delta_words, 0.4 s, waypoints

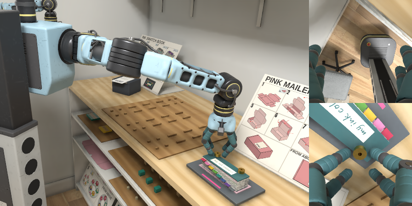R 223 472 821, 1 100 8, -97 -1 24, 26, tips 18 -21 131, 19 21 131, -19 21 131, -19 -21 131. L -501 301 1466, 0 100 0, 92 0 -39, 112, tips 19 66 131, 19 -66 131, -19 -66 131, -19 66 131. Base. Camera 538, 1 36 93, 100 -4 0

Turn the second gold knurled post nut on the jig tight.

R left 2 ccw 7 close 1t500500500i500500500m500500500r500500500 L right 0 B500500500
